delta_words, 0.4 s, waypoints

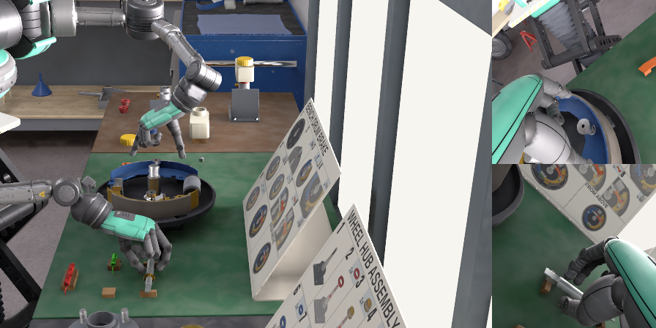R -176 777 1312, 27 96 -7, 96 -26 7, 22, tips 15 29 124, 24 65 125, 6 66 125, -10 40 66, -22 39 60. L -196 675 1651, -4 100 0, 100 4 0, 71, tips 15 12 123, 15 -104 124, 6 -44 74, -10 -40 66, -22 -39 60. Base. Camera 800, 1 39 92, 100 -2 0

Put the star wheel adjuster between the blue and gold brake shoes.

R right 0 close 7t500505500i500496500m500496500r500500500l500500500 L left 9 up 4 away 16 tipaway 0 close 14t500488502i500507501m500501499r500500500l500500500 B500500500
